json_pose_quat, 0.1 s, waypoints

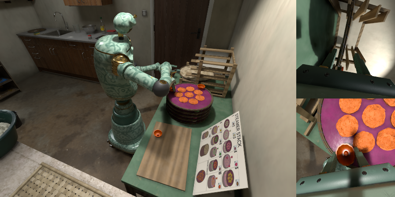R 437 -143 181, 34 13 -93, 37 -93 1, 48. L 570 293 123, 90 -43 0, 0 0 100, 51. Base. Camera 193 -1078 837, 4 78 -62, 100 -8 -4
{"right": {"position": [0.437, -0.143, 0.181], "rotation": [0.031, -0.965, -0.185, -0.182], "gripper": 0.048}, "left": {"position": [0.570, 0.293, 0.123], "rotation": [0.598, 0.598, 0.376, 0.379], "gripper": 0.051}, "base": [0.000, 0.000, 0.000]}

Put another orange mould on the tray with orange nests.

{"right": {"position": [0.437, -0.143, 0.167], "rotation": [0.031, -0.965, -0.184, -0.181], "gripper": 0.039}, "left": {"position": [0.569, 0.293, 0.124], "rotation": [0.598, 0.600, 0.371, 0.380]}}
